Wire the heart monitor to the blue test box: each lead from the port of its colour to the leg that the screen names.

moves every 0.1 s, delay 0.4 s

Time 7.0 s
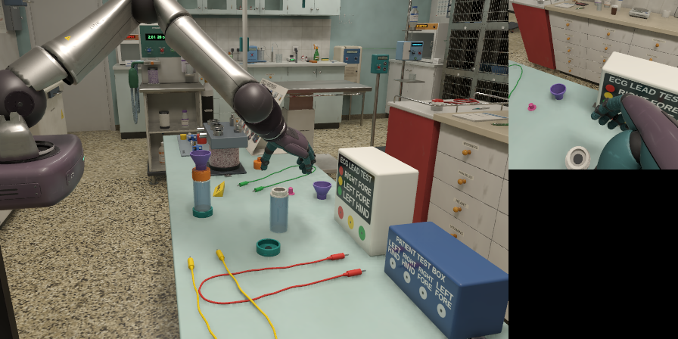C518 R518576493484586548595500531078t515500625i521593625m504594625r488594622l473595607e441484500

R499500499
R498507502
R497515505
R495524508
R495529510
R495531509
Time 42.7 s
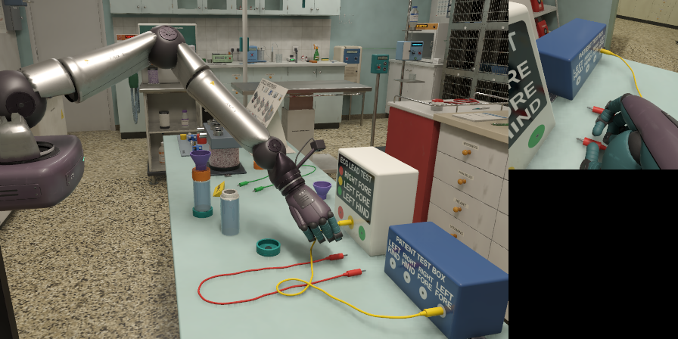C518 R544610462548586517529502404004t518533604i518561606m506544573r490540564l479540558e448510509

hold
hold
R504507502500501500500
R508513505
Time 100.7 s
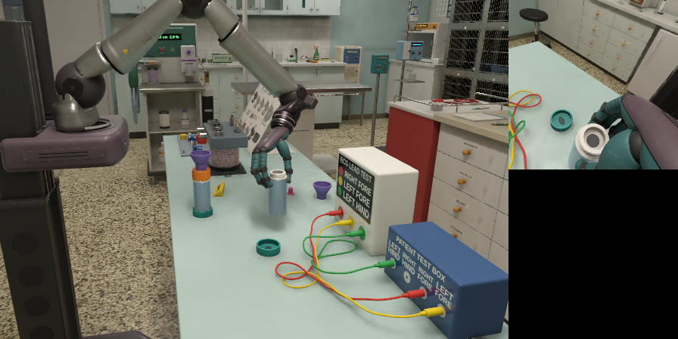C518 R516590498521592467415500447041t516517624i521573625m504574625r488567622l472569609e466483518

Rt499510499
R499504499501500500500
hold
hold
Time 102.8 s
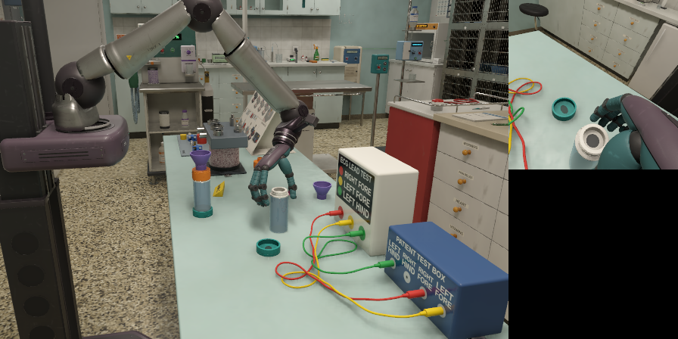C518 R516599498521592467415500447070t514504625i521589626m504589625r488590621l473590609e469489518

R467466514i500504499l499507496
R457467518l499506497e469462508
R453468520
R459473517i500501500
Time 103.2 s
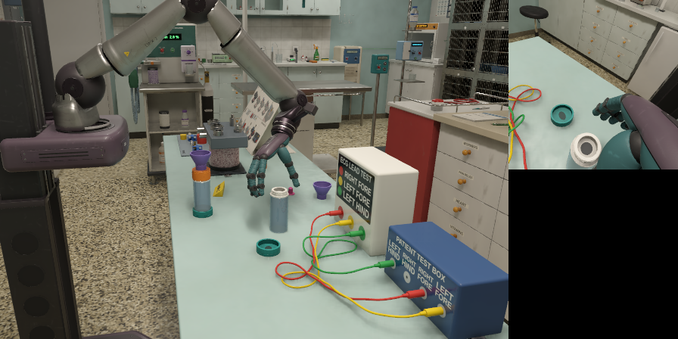C518 R515591498521592467415500447096t515490623i521602625m504605626r487605622l473598605e466484517

R468480513
R480488507
hold
hold
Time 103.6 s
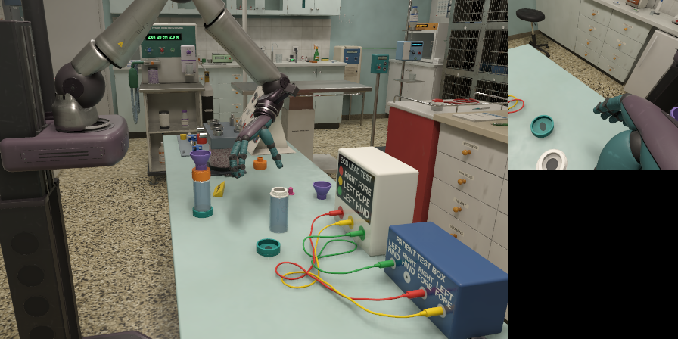C518 R502581504521592467415501447096t515488623i521605624m504606625r487607622l472604603e457472519

hold
hold
hold
hold
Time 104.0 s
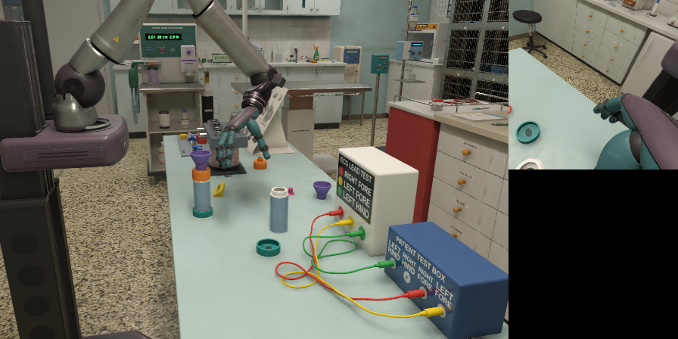C518 R496577507521592467415500447096t515488623i521606624m504606625r487607622l472604602e451467520

hold
hold
hold
hold
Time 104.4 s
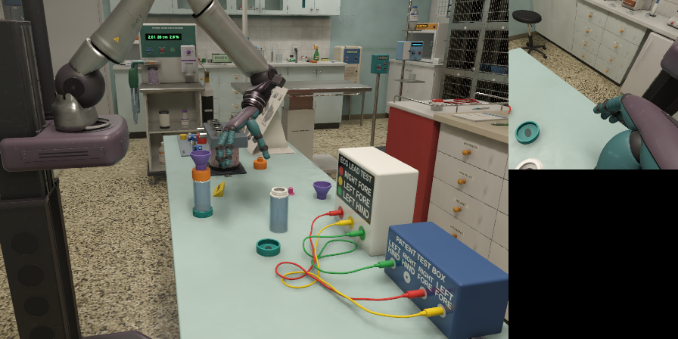C518 R496577507521592467415500447096t515488623i521606624m504606625r487607622l472604602e451466520

hold
hold
hold
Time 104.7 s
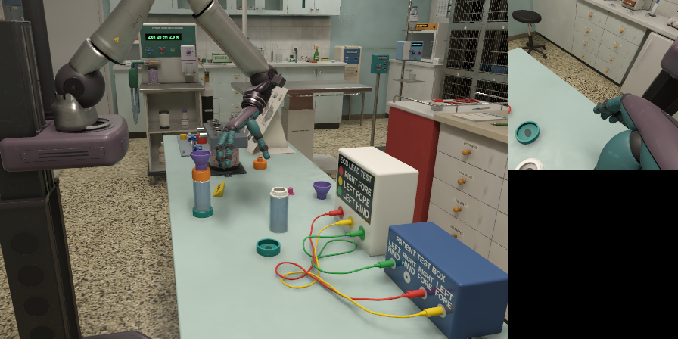C518 R496577507521592467415500447096t515488623i521606624m504606625r487607622l472604602e451466520

hold
hold
hold
hold
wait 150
done
